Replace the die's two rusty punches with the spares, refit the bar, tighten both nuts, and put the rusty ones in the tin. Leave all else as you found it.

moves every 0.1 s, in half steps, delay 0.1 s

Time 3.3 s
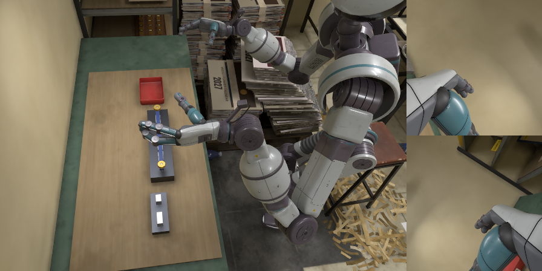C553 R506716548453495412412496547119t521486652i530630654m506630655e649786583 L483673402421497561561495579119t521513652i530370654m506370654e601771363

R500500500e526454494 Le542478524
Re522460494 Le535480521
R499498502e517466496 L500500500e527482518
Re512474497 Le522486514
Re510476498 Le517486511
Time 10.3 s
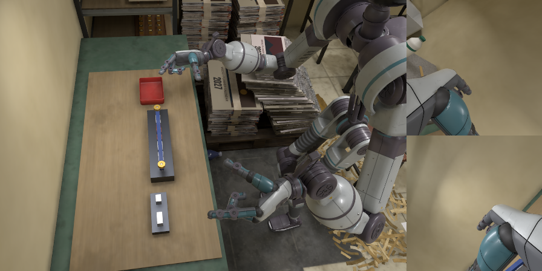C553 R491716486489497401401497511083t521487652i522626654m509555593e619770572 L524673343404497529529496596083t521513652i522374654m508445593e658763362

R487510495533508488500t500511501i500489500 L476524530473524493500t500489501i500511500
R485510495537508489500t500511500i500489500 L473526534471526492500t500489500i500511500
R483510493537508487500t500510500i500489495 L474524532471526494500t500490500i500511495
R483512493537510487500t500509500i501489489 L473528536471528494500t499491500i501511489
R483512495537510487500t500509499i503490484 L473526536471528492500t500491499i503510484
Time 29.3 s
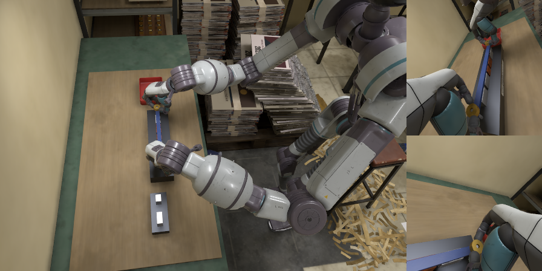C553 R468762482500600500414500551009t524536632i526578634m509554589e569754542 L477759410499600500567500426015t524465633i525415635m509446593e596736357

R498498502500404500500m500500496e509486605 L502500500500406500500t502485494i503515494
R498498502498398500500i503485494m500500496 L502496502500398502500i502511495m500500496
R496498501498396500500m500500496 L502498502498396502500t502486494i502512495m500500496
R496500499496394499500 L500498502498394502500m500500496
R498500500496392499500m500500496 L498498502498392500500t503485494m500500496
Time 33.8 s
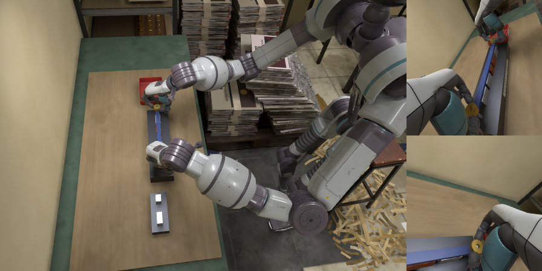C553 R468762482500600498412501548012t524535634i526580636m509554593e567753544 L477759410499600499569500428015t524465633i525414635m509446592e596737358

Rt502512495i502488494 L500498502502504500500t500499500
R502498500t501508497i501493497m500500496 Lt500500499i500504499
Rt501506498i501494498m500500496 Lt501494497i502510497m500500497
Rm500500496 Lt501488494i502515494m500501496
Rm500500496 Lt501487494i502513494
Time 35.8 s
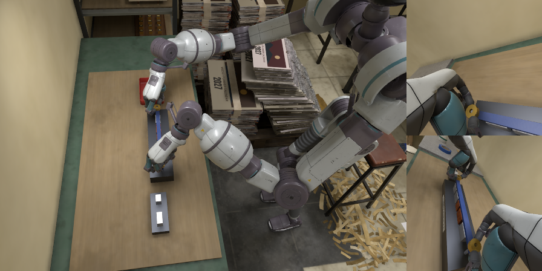C553 R466762482500600500447500415011t524536633i526580636m509555579e562737574 L477759410499600500575500566012t523465633i527420634m509446580e596752382

R502500498500598500500t500498500i500501499 L499502494500598498500t500501500i500498500
R500502498500602500500t500494501i499505499m500499502 L498502498502600498500t500504501i500496500
R500502500500604500500t501493501i499506500m500499507 L496500499504604501500t500504500i500496499
R502500500502604500500t501500500i500499500m500499514 L496500499504606501500t501499500i499499501m500500510
R502500498502604500500t500505499 L498500498504604501500t501494499i500503501m500500513
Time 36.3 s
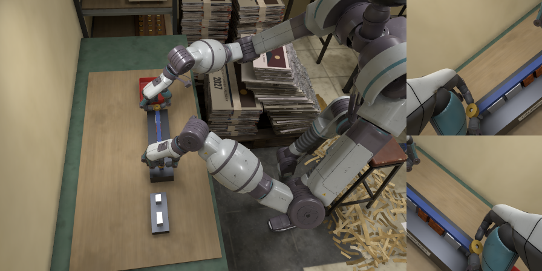C553 R467762482501600499403501477019t524530634i525584635m509554581e567746566 L477759410500600498600500493017t523468634i526416634m509446580e601746366

R502500498502602500500t500506499 L498498498504602499500t501495500i500503502
R502500498504584501500i501496501 L496498499504584499500t500496500i500504501
R502500498504554501500t501501499i500499500 L496498501504552499500i499500500
R502500500504526501500t501506498i501495498m500500497 L499500504504524499500t500503500i500502499
Rt501511496i501490495m500499496 L501500504502506500500t500498498i501507497m500500498
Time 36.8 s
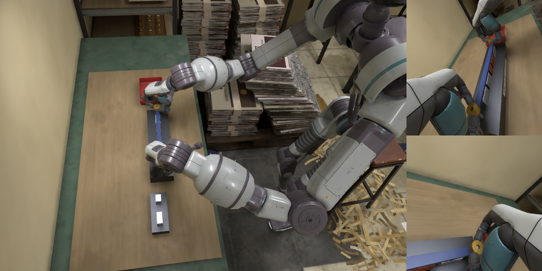C553 R467762482500600498414501551012t524534633i526579635m509554593e567752544 L476759410499600499567500426011t524463634i525417636m509446593e595735358

R500498502502478498500t501515494i502487493 L501500504500478500500t501491495i502513494m500501496
R498498502502438500500i502488494m500500496 L502500502500440500500t501485493i503517492
R500498502500410500500t502516494i503486494m500500496e509484601 L504498501500412500500t502486494m500500496
R499496504500398500500m500500496 L506496503500400500500t503485495i503514495m500500496
R498496502498396500500m500500496 L503496505498398500500m500500496e514548547
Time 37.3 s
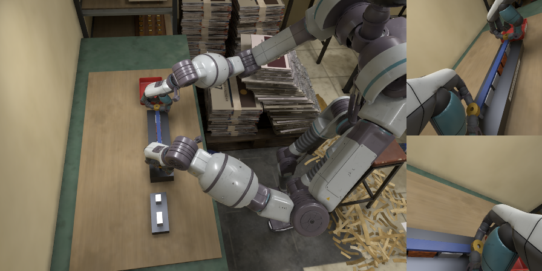C553 R467762482500600501402500520009t524536632i527577634m509554587e567750554 L476759410500600501588500452008t523462632i526422634m509446589e599740358

R498498502496396501500m500500496 L501498504498396502500m500500496
R496498499496396499500 L501498504496396501500t504485493m500500496
R496498499496396499500m500500497 L499498506496396501500
R496498499496398499500 L497498504496398501500m500500496
R498498498496416499500t501508497i501492497m500500499 L497496504496416499500t502492497i500506497m500500499
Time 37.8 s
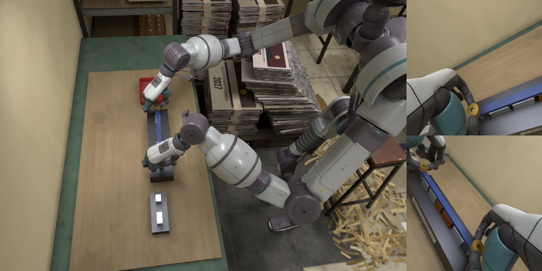C553 R467762482499600502425501434009t524536633i527578635m509554582e564740573 L478759409500600502591499541008t522463633i528423635m509446583e599751375

R501500496496446497500t498500500i501499499m500500501 L497496504496448499500t500499500i500499500m500500502e466496549
R503502494496494497500m500500502e506516479 L498498502496496499500t501499500
R505502495498550498500t498499500i501499499e533550474 L496498497496550499500t502500500i501499500
R506504499500588498500t499499499i500500499 L498500498498586500500
R504500499500602498500 L498500498500600500500t501501500i500499500
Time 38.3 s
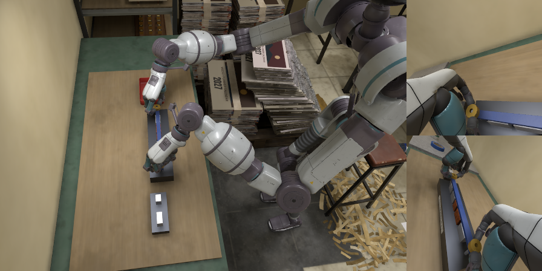C553 R466762482500600500436500423011t523535633i527579635m509554582e565742571 L478759410500600500584500555011t522465634i528420635m509446584e597750377

R502500498500604500500t501495499i499505499e528550448 L496500497502604500500t500506501i499495499
R500500500502606500500t501494500i498507500m500500505 L496500499504606499500t501507499i498494499m500500504
R502500500502606500500t501498501i499500501m500501511 L498500498504604499500t502500500i498499500m500499509
R502500498502604500500t501499501 L496496497504602501500t502495499i499499500
R504502499502604500500 L498498498504602501500t501495500i499499500
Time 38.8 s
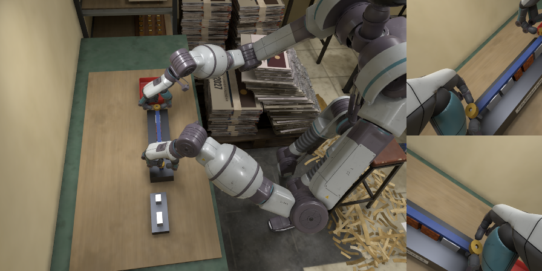C553 R467762482501600499400501495019t524530633i526585635m509554587e569751558 L477759410501600498597499475019t523470633i526415635m509446588e601743361

R502500498504586501500t500499500i500495500 L496496499506584501500t500496500m500500502
R502498498504554501500t500505499i500497499m500500499 L496498501504552501500i500499500
R502500500504524501500t500502500i500499500m500499500 L497500504502524498500
Rt500505500i500499500 L499498506502506498500t500498500
R502498500502476500500t500502499i500498499e498494530 L499496504500476500500e510528520
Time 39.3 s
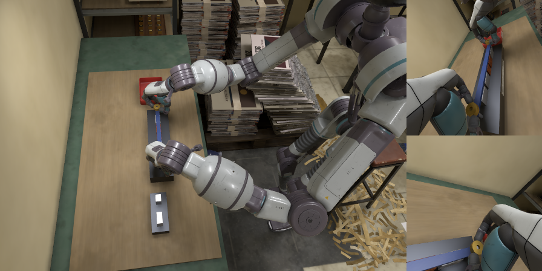C553 R467762482500600499415500553013t524532633i526578635m509555593e568754539 L477759410500600500565500424014t524464634i525414635m509446593e595734357

R500500500502436500500t500508497i501492496m500500497 L500500502500436500500t500499498i500503499m500500499e533554533
R499500504500408500500t501513495i503486493m500499496 L502502500500408500500t501493496i501509497m500500496
R499498504498396500500t501514495i503485493m500499496 L502498502498398500500t502487494i502514495e529552540
R498498502498394500500t501515495i503484493m500500496 L502496502498396502500t502486494i502512495m500500496
R498498502498392502500m500500496 L501498504498394502500t503485494i502512496m500500496
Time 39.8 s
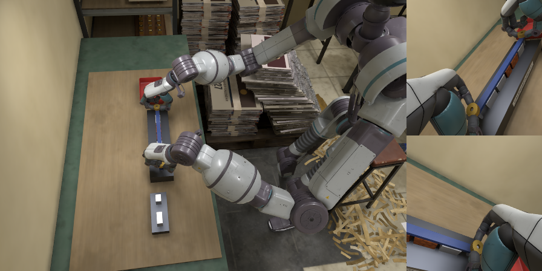C553 R467762482500600501400500500009t525536632i527577634m509553590e569751556 L477759410501600501595500470009t523462632i526420633m509446590e601745363

R498498502496392499500m500500496 L499496504496392501500m500500496
R497500504496396499500m500500496 L497496504496394501500m500500496
R495500503494400499500t501512495i502488495m500500497 L497496504496398499500t503487494i502510496m500500497
R493498503494422499500t500505498i501494498m500500499 L498498502496422499500t502493497i501504498m500500499
R493498503496454499500t499500500i500499500m500500502 L496498501494454499500t500499500i500499500m500500502
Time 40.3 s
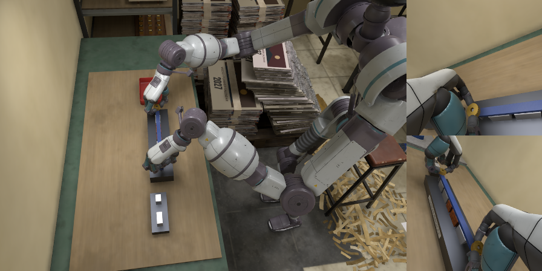C553 R467762481499600502441501419008t525536633i527576634m509554583e563739572 L478759410499600502581499559009t523462633i526422634m509445584e597754384

R495500503498508498500t499500500i500500499m500500503 L496498499496506499500t501500500e496492489
R495502503498560498500t499499499i500500499 L496498499498558500500i500499500e522490437
R497502504498592498500i500500499 L497500495498592500500t502500499i500499499
R499502504498604500500t499498499i500501499e536550470 L499500496500602500500t501501500i500498499
R500500502500606500500t499494502i499506500m500500501 L496498497502604500500t500503501i499497500
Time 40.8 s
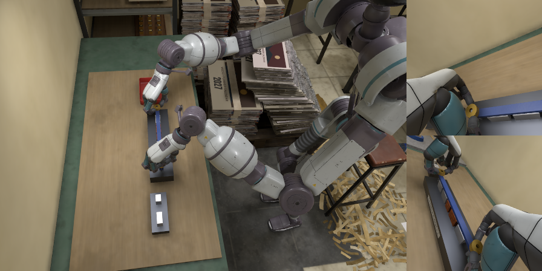C553 R467762482501600500428501431011t526534633i527578635m509553586e565741572 L478759410500600499590500544012t523464633i526419634m509445586e598753379

R502500500500608500500t499493501i499508500m500500504 L496498497504608501500i499497500
R502500498502608500500t499503500i500498500m500501506 L496500497504608499500t501498500i500499502m500500507
R502500498504606501500t500513496i501489497m500501502 L498498498504606499500t501494500i500503502
R502498498504602501500t500502499i500500501m500501503 L496498499504600501500t501494499
R502498498504576501500t500498500i500501501 L496498499506574501500i500505500
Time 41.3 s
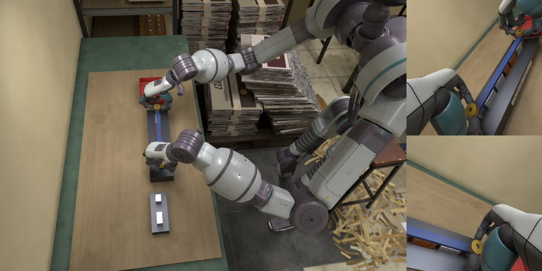C553 R467762482501600498402501519013t524533633i526579634m509554591e569752552 L477759410500600498588499452013t524464634i526417635m509446591e599741361

R502498500504544501500t501504499i500497500m500500501 L498498502504542499500t500502499i500502499
R502500502504518499500t501512497i502488496m500500496 L500500502502518498500t501495497i502509496m500500497
R502500502502506500500t502517494i503485493 Lt501490495i503514493m500501496
Rm500500496 L504498503t501486494i503517492
Rt501517494i502486494m500500496 Lm500500496
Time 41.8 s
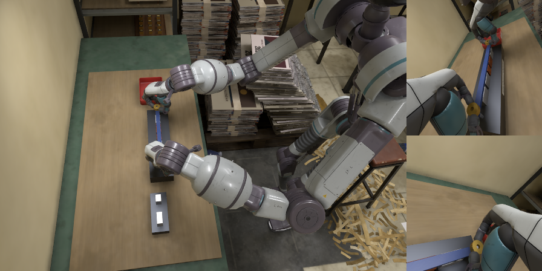C553 R467762482500600500416500554010t524535633i527577634m509554589e567753540 L476759410500600500564500424010t525462632i526418636m509446590e594736359

R500498500500498500500m500500496 L505498505500500500500t501487495i503517492m500500496
R500498502500468500500m500500496e500494541 L505498505500470500500m500500496
R499498504500428500500m500500496 L505500505498432500500m500500496e533536508
R499500506500404500500 L503498507498406500500t502486494m500500496
R497500504498396500500t503515494m500500496 L503498507498398500500
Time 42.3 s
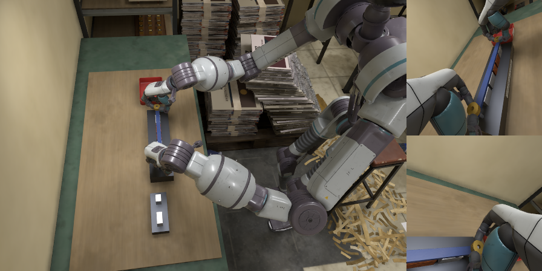C553 R467762482500600501406499533009t524536633i526577635m509555583e568752548 L476759410500600500580500440007t523461632i526421635m509446585e598739360

R498500502498394500500t502514494i502487494m500501497 L501498504498396502500m500500496
R498500502496394499500t502513494 L501498504498394502500
R498500502496394499500i502488494 L499498506498394502500
R496500501496396499500t501513495 L497498506496396501500t505485494m500498499
R496500501496400499500t501511496i502489495 L497498504494400501500t504487495i502512495
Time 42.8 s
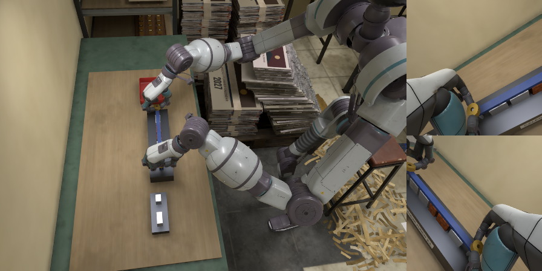C553 R467762482499600502423501437010t525536633i526577635m509555579e564741572 L478759409500600502593499537008t521462633i526422634m509446579e598752378

R496498499496426499500t500504498i501495498 L497496504494424501500t502494498i501505498m500499500
R494498499496458497500t500499500i500499500 L496496501496456499500t500499500i500499500m500502501
R496500499496512497500i500501500 L496498499496510499500t501500500
R498500502498560498500t499499500 L496498499498560500500t501500500i500499500m500501500
R502502500498590500500t499499499 L496500497498590500500i500499499e537484411
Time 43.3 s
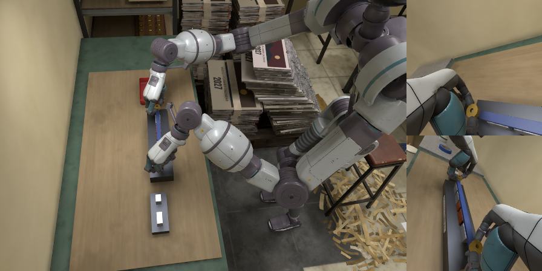C553 R466762482500600500452500412012t526534633i526578635m509556579e561736573 L478758410500600501572500569011t520464633i526421635m509446580e594753387

R502500498500600500500t500497500i500501500 L496500497500600500500t501502500i500498500
R502500498500604500500t500494501i499506500m500499503 L496500497502604500500t500505501i499495500m500500503
R500500500500606500500t500495500i499508500m500499507 L496500497504604501500t501506501i499494500m500500507
R502502500502606500500t499502500i500498500m500499514 L498500498506604501500t503498500i500501501m500500513
R502500498504604501500t499506500i500495500 L498498498506602501500t502494499i500504500
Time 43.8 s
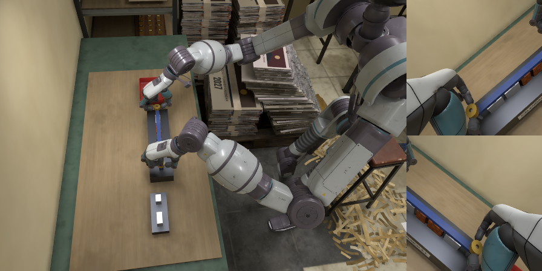C553 R467762482501600499402501481020t525529634i525584635m509554582e568747565 L477759410501600498599499489018t522469634i525415635m509446582e601746366

R502498498504600501500i500495500 L496496497504600501500t501494499
R502498498504578501500t500501500i501496500 L496498499504576501500t500496500i500501500
R502500498504546501500t501502499i501498499m500500499 L496498501504546499500t500499500
R502500500502520500500t501507497i501493497m500500496 L498500502502520498500t501500499i501504499
R502500502502502498500t502513494i502489494 L499500504500502500500t501494496i502510496m500500497
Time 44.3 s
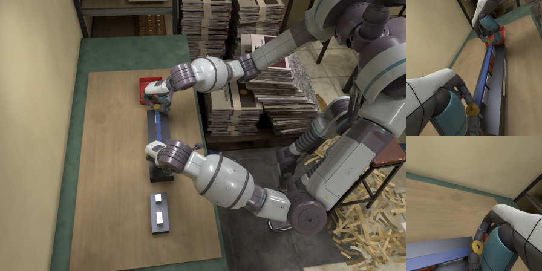C553 R467762482500600499414500552013t524533634i526579635m509554593e567752543 L476759410500600500566500425011t524463634i526418635m509446593e595736358

R500498500502470498500t501515494i502487494m500500496 L500500502500470500500t501489494i502513494m500501496
R498498500502432500500t501515494i502486494m500500496 L502498500500432500500t501490495i502511495
R498498502500406502500t501516494m500500496e511484602 L504498501500408500500t502488495i502511495m500500496e538542515
R498496502498398502500m500500496 L502496502500398502500t502487495i502512495m500500496
R498498502498396500500i503486494m500500496 L500496502498396502500m500500496
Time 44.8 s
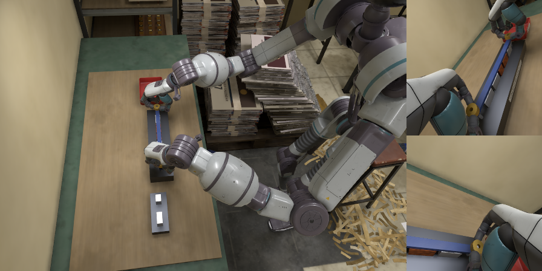C553 R467762482500600501400500507009t524536633i526577634m509554586e568749559 L477759410501600501593500463009t524463632i526421634m509446588e601743362

R498498500498394500500 L500496502498396502500t503485494i503514495m500500496
R498498500496394499500t502515494i503485493m500500496 L500496502498396502500m500500496
R496498499496396499500 L500496502496396501500
R496498499496400499500t502513495i502487494 L498496500496398499500t503485494i501512495m500500497
R496498499496424499500t501506498i501494498m500500501 L498496500496422499500t502493498i500506498m500500499
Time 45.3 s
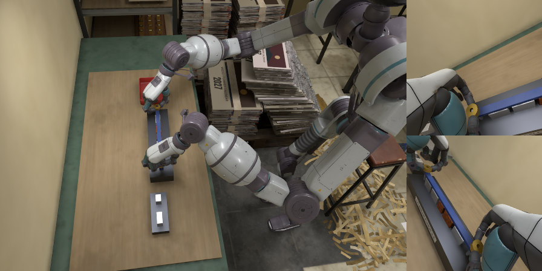C553 R467762482499600502428501431009t524536633i527577635m509554581e564740573 L477759410500600502590499544009t523464633i528422635m509446582e598751377

R496498497496456497500t499500500i501500500m500500502 L498496500496454499500t501500500i500499500m500500502
R498498498498506498500t499500500i500501500e510524478 L498498498496506499500
R500500500498558498500t499499499e535554474 L499498496498558500500t500501499i500499499
R502504498498592498500t499499499i499500499 L499500494498592500500t500501499i500500499
R502500498500604500500t500498500i499501500 L499498494500602500500t500502499i500499499e538474403
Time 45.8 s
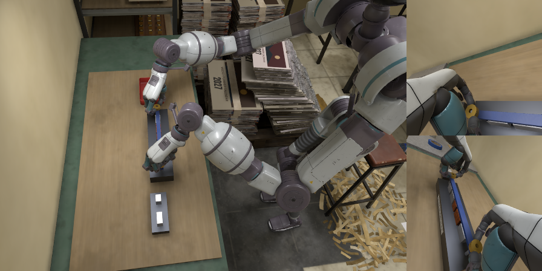C553 R466762482500600500441500419011t524535633i528579635m509554582e563740571 L477759410500600500581500559011t523465633i527420635m509446583e595752382

R502500500500606502500t500494500i499506500m500500502 L498498498502604500500t500505501i499494500m500500501
R502500500500606502500t501494501i499508500m500500506 L496498499504604501500t501505500i499493500m500500505
R502502500502606500500t501499500i499499500m499500510 L498500500506604501500t501498501i498498501m500499509
R502500498502604498500t501500500 L496498497506602501500t501495500i499499500
R503498496504602499500i500495500 L496498497504600501500i499500500
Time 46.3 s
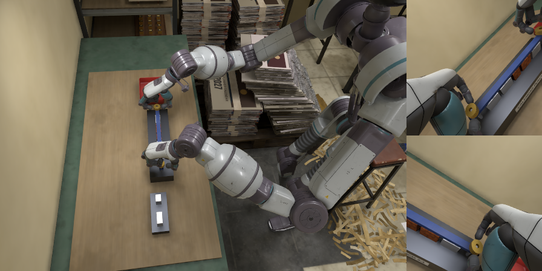C553 R467762483500600498400501509018t524530634i526583635m508554590e570753551 L477759410500600499593499462017t524468633i526415635m509446590e600740359

R503498496504578501500i501495500m500500502 L496498499504578501500t500496500
R502500498504546501500t500505499i500497499m501500500 L496496501504546501500
R504502503504520501500t500501500i500500501m500500501 L497500504502520498500t500499500
R504500503502502500500t500503500i500501500 L499498504500502498500t500499500
R500498500502470500500i500499500 L500498502500470500500t500502499i500502500
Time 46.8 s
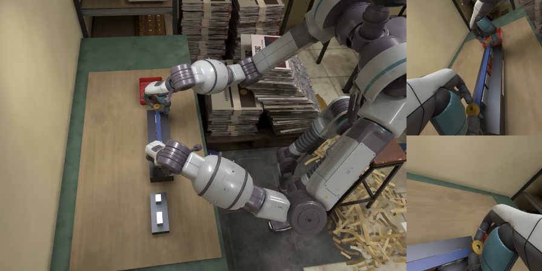C553 R467762482500600499416500554013t524532633i526579635m509554593e568754539 L476759410500600500565500424014t524464634i525414635m509445592e595735357

R498500500502432500500t500508498i501492497m500500497 L500500500500432500500t501496497i501507498m500500497
R498500502500406500500t501513495i502486494m500499496e507488601 L502500500500408500500t502489495i502513496m500501496
R500498502498398500500t501515494i503485493 L502496502500398502500t502485494i503515494e527548531
R498498502498396500500t501515494i503484493m500500496 L501496504498396502500i502511495m500500496
R498498502496392499500t501515494m501500496 L501496504498394502500t503485494i502512495m500500496
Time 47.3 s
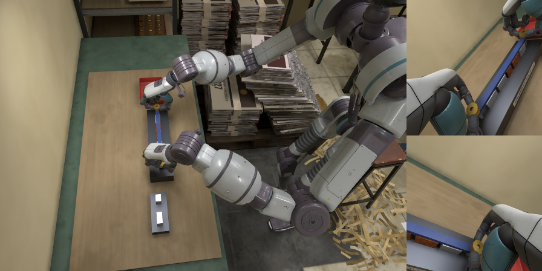C553 R467762482500600502400500498009t525535632i526577634m508553590e569752556 L477759410501600501596499472009t523462632i526421633m509446589e601742360

R498498502496392499500m501500496 L499496504496392501500m500500496
R495498503496396499500m500500496 L497496504496394501500m500500496
R495498503496400499500t501512495i502487494m500500497 L495496503496400501500t503487495i502509496
R496498501494426499500t500505498i501495498m499500500 L498496502496424499500t501494498i500504498m500500501
R494498501494460499500t499500500i500499500m500500503 L496496501496458499500t500499500i500499500
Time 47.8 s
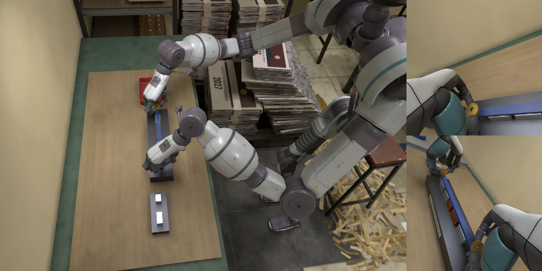C553 R467762481499600502442501418009t525536633i527577635m509554584e563740571 L478759410499600502580499560009t523463633i526422634m509446583e596752380

R496500501498514500500t499499500i500500499 L496498499496512499500t501500500
R498500502498564498500i500500499 L496498497496564499500t501500499i500499499m500500501e527486434
R500500502498594498500t499499499i500500499 L499500496498594500500t502500499
R500500500500602500500t500498500i500501500e533548465 L499498496502602500500t501502500i500498499
R500500500500604500500t500493501i500506499m500500501 L496500497504604501500t500504501i500497500
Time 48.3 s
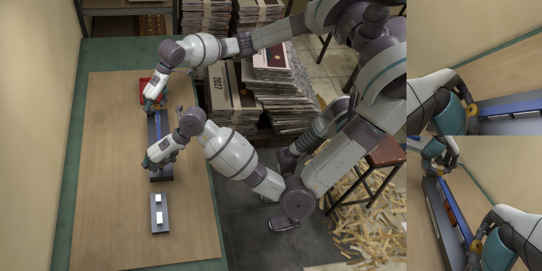C553 R467762482501600500420500440012t524534633i526579635m509554587e567744569 L477759410500600499594500534011t523464633i526419633m509446585e599748370

R502500500500604500500t500493501i499508500m500500504 L496498499504606501500i500497500
R502498500502604500500t500502500i500498500m500501506 L498498500504604501500t501498500i499497502m500500508
R504502499504604501500t500506500i500496501 L498496500504602501500t501495500
R502500498504600501500t499510499 L496498497504598499500
R503498496504574499500t499505499i500496500 L496498499504574501500t501497500
